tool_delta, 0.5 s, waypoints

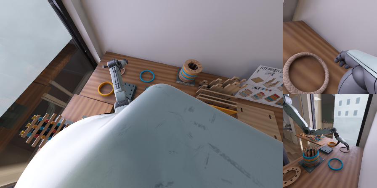R -196 791 639, 1 100 1, 20 -1 98, 115, tips 20 -36 134, 27 148 134, 5 148 134, -16 149 130. Base. Head -57 64. Camera 1672, 0 90 44, 100 0 0

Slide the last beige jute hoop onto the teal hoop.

R559536525499501499500t500500500m500500500r500499501 B500500500
